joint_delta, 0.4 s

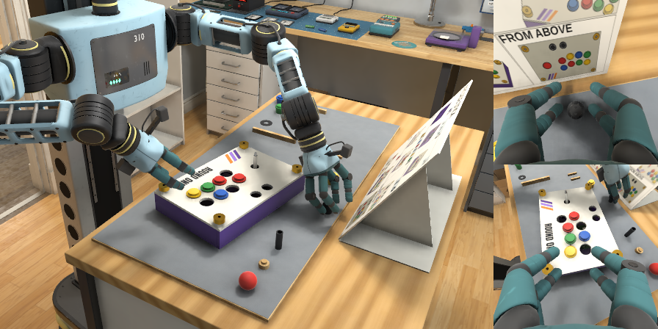R joints 86 75 -83 117 -61 58 -133, 454 -165 149, 16 68 -71, 97 -23 0, 44, tips 18 -30 131, 19 30 131, -19 30 131, -19 -30 131. L joints 91 17 -104 62 -108 56 -37, 691 95 43, 52 -2 -85, -4 -100 0, 40, tips 19 28 131, 19 -28 131, -19 -28 131, -19 28 131. Torso joints 657. Base. Camera 1082 -743 679, -52 68 -52, 78 63 3

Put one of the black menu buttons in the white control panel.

R500500500499500500499499i500500500r500501499 L499499500499500499500489t500495500i500505500m500505500r500495500
